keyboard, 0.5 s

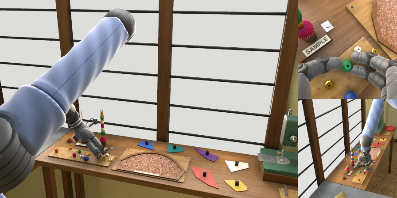R -226 675 1126, 49 87 10, 48 -17 -86, 17, tips 0 -22 158, 15 17 159, -15 19 160. Camera 1493, 0 33 94, 100 -1 0

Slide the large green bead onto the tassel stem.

> a1 r28 w2 q4 x3
